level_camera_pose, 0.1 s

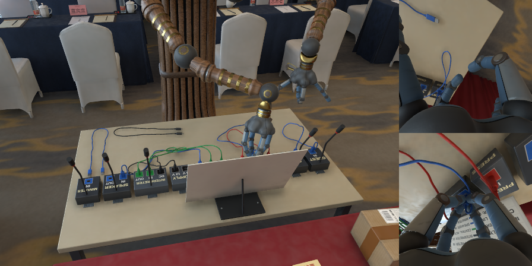R 240 889 1038, -18 93 -30, 21 -26 -94, 6, tips 0 -13 178, 15 1 179, 0 13 178, -14 0 178. L 513 803 1364, 0 100 0, 15 0 99, 24, tips 0 22 163, 146 0 157, 0 -22 163, -146 0 158. Base. Camera 965, 0 60 80, 100 0 0
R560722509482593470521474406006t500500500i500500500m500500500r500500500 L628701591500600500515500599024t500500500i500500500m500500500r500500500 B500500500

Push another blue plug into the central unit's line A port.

R560723509481593470521474406000t500529480i460499468m501460467r540500468 L628701591500600500515500599025t500501500i500500501
